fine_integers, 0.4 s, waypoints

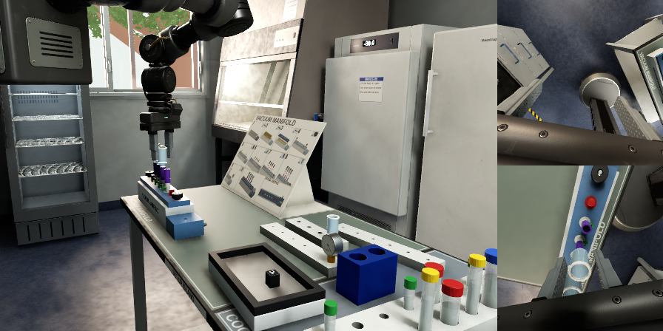R 472 -123 174, 0 0 -100, -96 30 0, 42. L 503 384 452, 0 0 -100, 0 -100 0, 110. Base. Camera -502 -669 362, 94 28 -20, 29 -96 0
47208,-12268,17376,18620,-25270,1,4163,50300,38431,45205,31413,2,-7,11000,0,0,0

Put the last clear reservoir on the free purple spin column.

46853,-13690,22215,18617,-25274,4,4163,50298,38439,45204,31413,10,-9,11000,0,-2,-1
